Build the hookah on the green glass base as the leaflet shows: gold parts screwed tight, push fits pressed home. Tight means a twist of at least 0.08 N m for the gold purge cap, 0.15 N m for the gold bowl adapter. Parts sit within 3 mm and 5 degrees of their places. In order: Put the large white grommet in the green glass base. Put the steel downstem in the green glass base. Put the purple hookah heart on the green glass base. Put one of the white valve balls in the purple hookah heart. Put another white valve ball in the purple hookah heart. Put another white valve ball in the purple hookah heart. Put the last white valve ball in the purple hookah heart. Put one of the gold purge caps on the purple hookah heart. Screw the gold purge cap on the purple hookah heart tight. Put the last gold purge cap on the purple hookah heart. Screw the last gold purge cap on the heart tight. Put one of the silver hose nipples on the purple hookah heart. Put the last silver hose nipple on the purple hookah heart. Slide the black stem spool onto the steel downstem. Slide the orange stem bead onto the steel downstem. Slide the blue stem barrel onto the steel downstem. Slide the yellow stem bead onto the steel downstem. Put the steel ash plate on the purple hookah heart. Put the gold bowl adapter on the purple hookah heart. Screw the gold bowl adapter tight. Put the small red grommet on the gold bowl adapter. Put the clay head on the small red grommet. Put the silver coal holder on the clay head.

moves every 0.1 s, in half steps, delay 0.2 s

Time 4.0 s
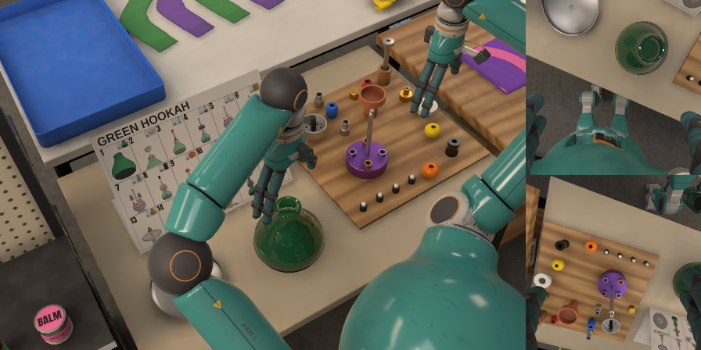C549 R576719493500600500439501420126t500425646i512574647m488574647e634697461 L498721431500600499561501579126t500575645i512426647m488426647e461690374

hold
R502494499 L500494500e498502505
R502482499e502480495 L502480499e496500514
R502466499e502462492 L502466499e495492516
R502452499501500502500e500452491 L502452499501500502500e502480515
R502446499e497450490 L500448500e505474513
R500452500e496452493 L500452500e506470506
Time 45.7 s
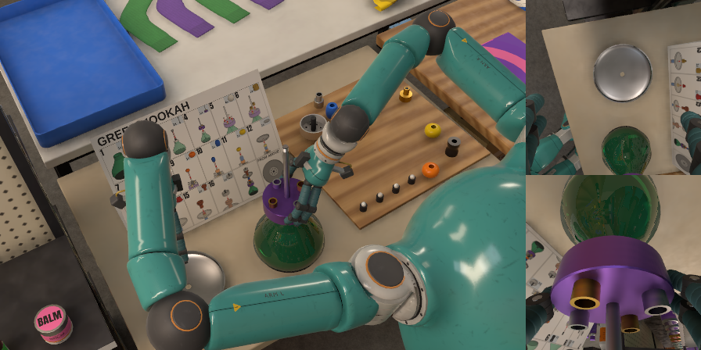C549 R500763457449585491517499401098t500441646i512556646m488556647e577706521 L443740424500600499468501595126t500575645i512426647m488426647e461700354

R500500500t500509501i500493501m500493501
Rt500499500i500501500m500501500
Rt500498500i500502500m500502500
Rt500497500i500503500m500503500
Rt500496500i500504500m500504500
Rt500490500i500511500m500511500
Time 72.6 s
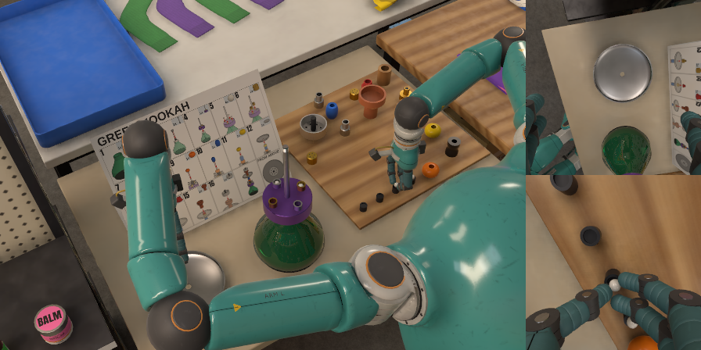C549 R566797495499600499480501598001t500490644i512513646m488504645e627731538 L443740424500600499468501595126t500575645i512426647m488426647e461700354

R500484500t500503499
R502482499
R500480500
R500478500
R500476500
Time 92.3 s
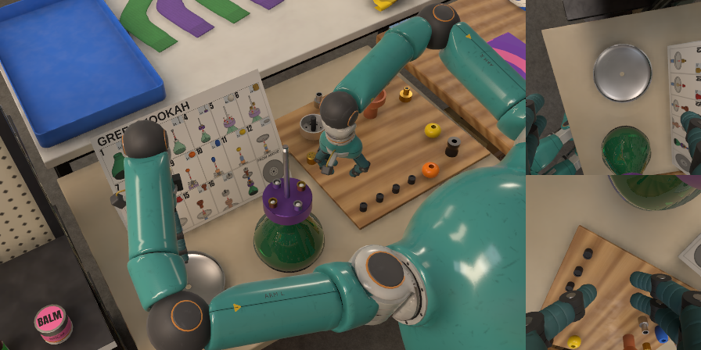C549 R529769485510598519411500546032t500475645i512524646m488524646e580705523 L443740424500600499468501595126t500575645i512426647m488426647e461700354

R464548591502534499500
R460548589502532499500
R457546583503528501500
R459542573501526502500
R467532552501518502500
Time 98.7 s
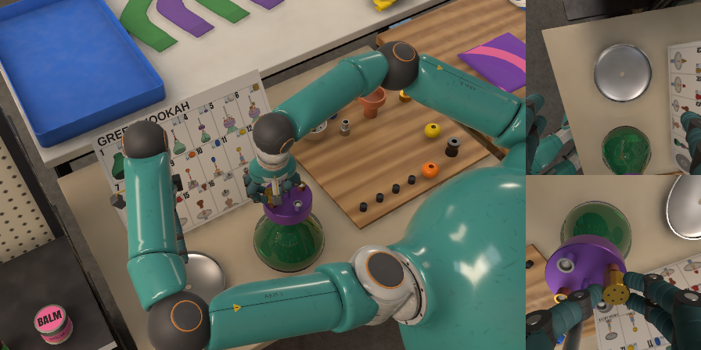C549 R492751452494597522402498483019t500482645i512517647m488519646e553697487 L443740424500600499468501595126t500575645i512426647m488426647e461700354

R500516500
R500514500
hold
hold
R500500500
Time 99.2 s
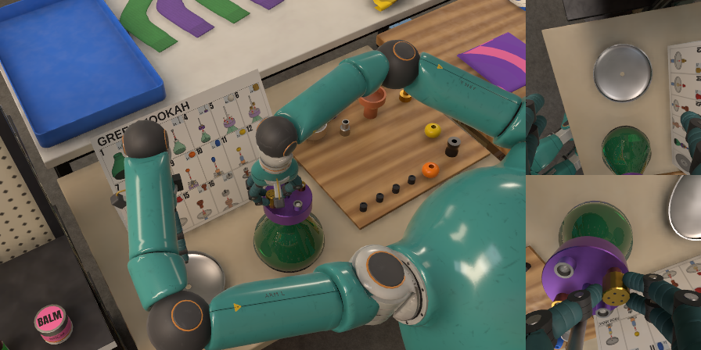C549 R492754452494597522402498483019t500482645i512517646m488519647e552699488 L443740424500600499468501595126t500575645i512426647m488426647e461700354

R499498503500500500500
hold
R499500503
R498502501500508500500
R498502501500534500500
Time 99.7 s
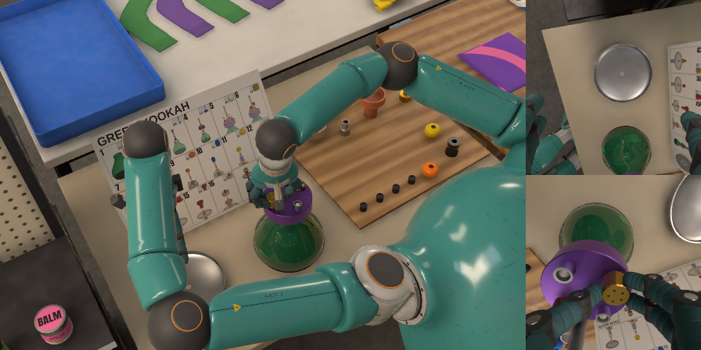C549 R492754451494597522401498483019t500482645i512517647m488519646e552699487 L443740424500600499468501595126t500575645i512426647m488426647e461700354

R498502501500566500500
R496502500500592500500
R494502501500610500500
R495502503500614500500
R495502503500616500500
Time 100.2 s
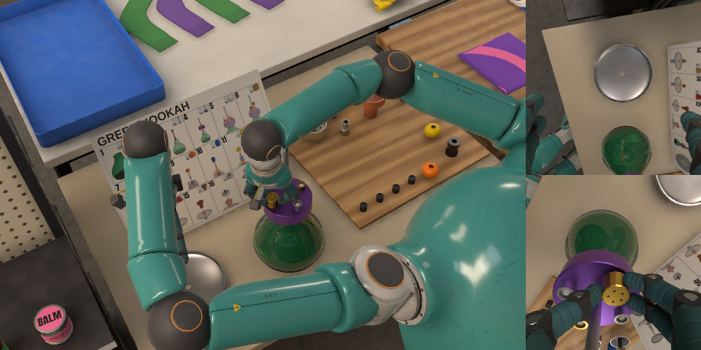C549 R491755451512598519417499556019t500482645i512517647m488518646e549700480 L443740424500600499468501595126t500575645i512426647m488426647e461700354

R497502502500616500500
R497502504500612500500
R497502504500596500500
R499502503500572500500
R501502502500538500500
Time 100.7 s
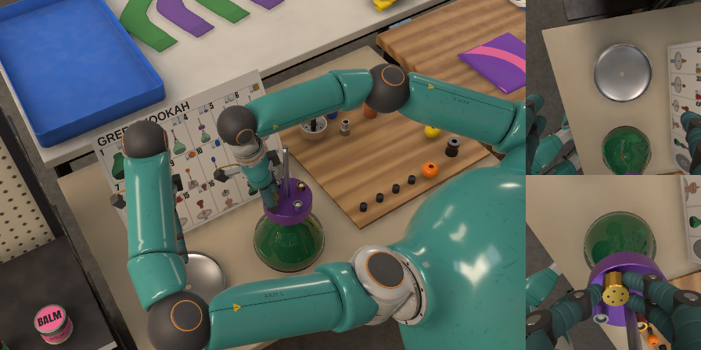C549 R491755451523597502494500600019t500482645i512517647m488518646e547703477 L443740424500600499468501595126t500575645i512426647m488426647e461700354

R500502500500512500500
hold
hold
Rt500506498i500496498m500495498
R502500499500494500500t500502500i500499500m500499500
R502500499500468500500t500499500i500501500m500501500
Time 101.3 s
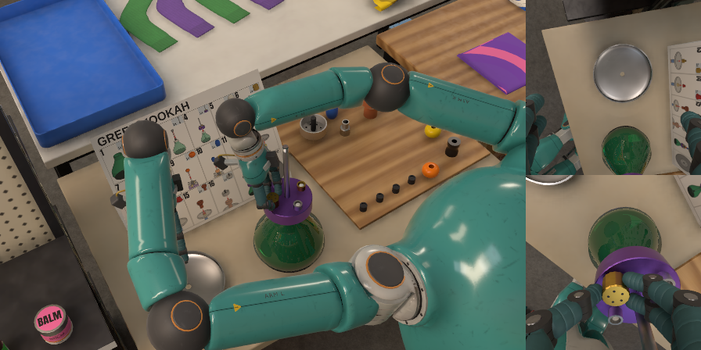C549 R491755451523597498512499599019t500482645i512517647m488518646e547704478 L443740424500600499468501595126t500575645i512426647m488426647e461700354

R503502498501436502500t500498500i500502500m500502500
R503502496501408502500t500497500i500504500m500504500
R503500498500392500500
R505500497500384500500m500501500
R504500500500382500500t500498500e514480524
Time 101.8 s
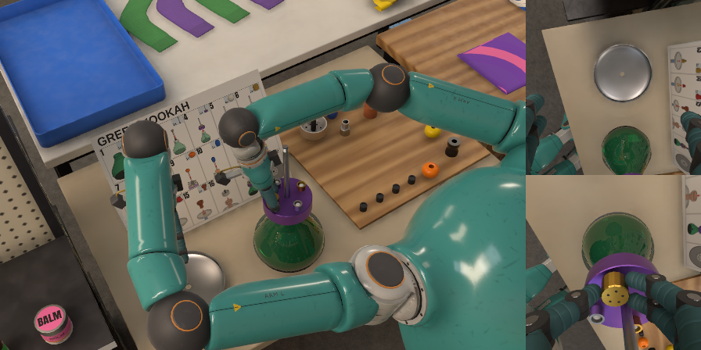C549 R491755451519597512450499587026t500479646i512521647m488522646e547703477 L443740424500600499468501595126t500575645i512426647m488426647e461700354

R504500500500384500500i500501500
R504500500500388500500
R504500500500404500500
R504500503499426498500
R501500502499458498500
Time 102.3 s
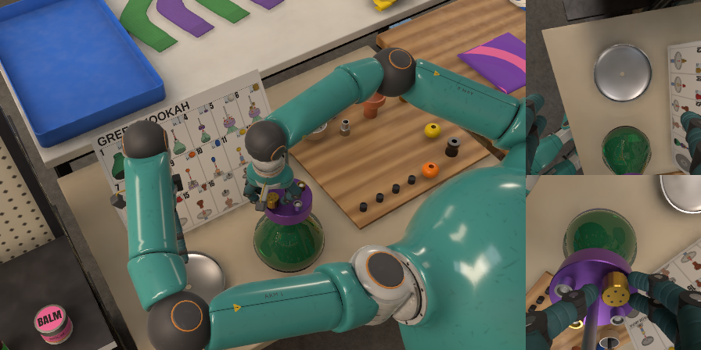C549 R492755451497598522400498495028t500477646i512522647m488522646e551699485 L443740424500600499468501595126t500575645i512426647m488426647e461700354

R500500500500486500500
hold
hold
R500498500t500505499i500495499m500496500
R500498500502500499500t500506499
R500498500t500506500i500495500m500495500
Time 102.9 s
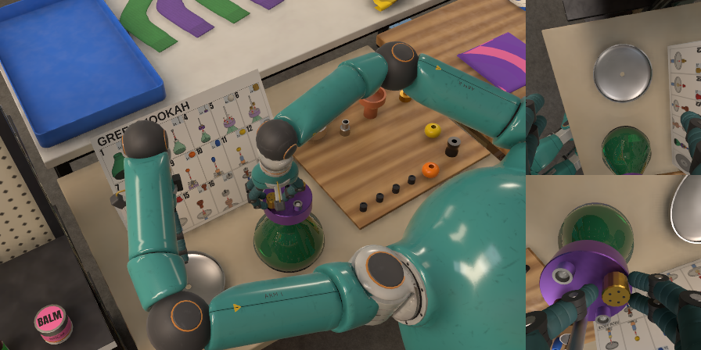C549 R492755451494598521402498483027t500478646i512521647m488521646e552699488 L443740424500600499468501595126t500575645i512426647m488426647e461700354

R500498500499506498500t500505500i500499500m500498500
R499498498499532498500t500502499i500499499
R497500499500562500500t500505497i500496498m500496498
R495500498500590500500t500507496i500493497m500493497
R495500498500608500500i500494498
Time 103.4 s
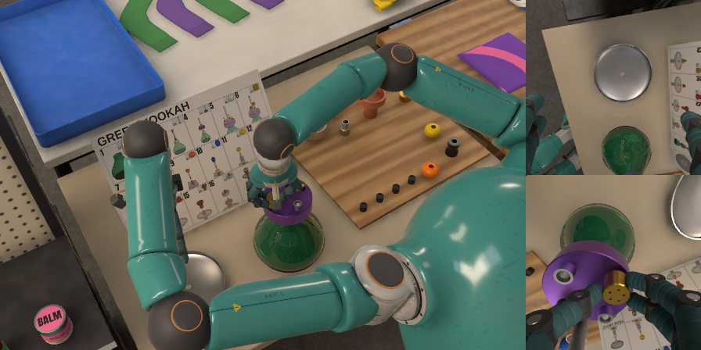C549 R492755451501598522400499506021t500482645i512519646m488519647e551699484 L443740424500600499468501595126t500575645i512426647m488426647e461700354

R496498500500614500500t500508497
R496498500500616500500i500495499
R494498501500618500500
R495498503501614502500
R497498504503596501500
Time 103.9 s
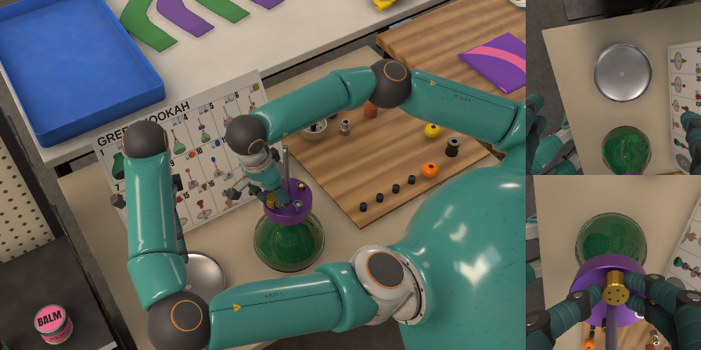C549 R491755451519597512447500585019t500482645i512518646m488518646e547703476 L443740424500600499468501595126t500575645i512426647m488426647e461700354

R497498504500576500500
R498498501500542500500
hold
hold
R500498500500500500500
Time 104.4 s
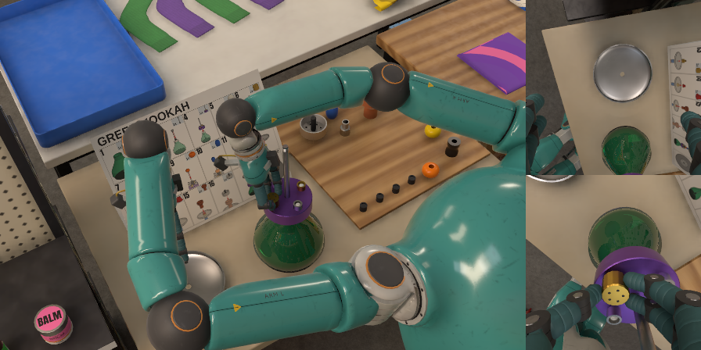C549 R491755451523597497511500599019t500482645i512518646m488518646e548704478 L443740424500600499468501595126t500575645i512426647m488426647e461700354

hold
Rt500504499i500497499m500497499
Rt500501500i500499500m500500501
R500498500500482500500t500499500i500502500m500502500
R501498497500452500500t500498500i500503500m500502500
R503500496500424500500
R503502496500400500500
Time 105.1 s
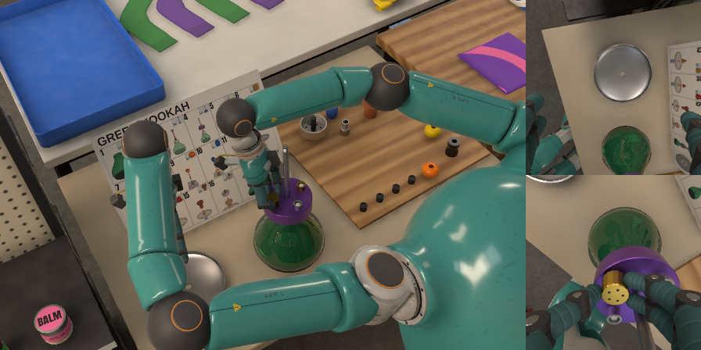C549 R491754451523597501495500600023t500480645i512519646m488520646e547703477 L443740424500600499468501595126t500575645i512426647m488426647e461700354

R503500498500388500500m500501500
R505500497500384500500t500499500e509482516
R506500499500382500500t500498500i500501500
R504500500500382500500
R504500500500394500500
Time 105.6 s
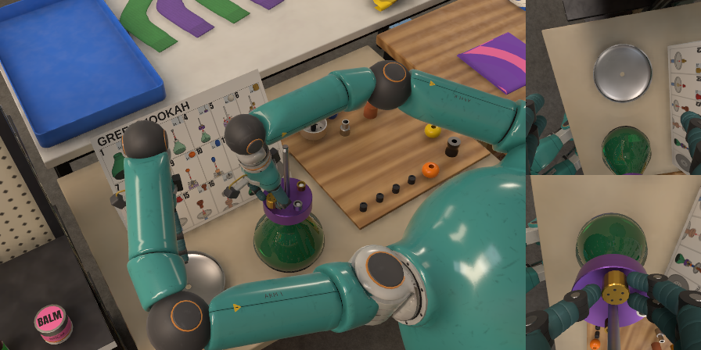C549 R492755451510597520412499548026t500479645i512521646m488521646e549700480 L443740424500600499468501595126t500575645i512426647m488426647e461700354

R504500503500412500500t500499500
R501500502500442500500
R500500500500474500500
hold
Rm500501500
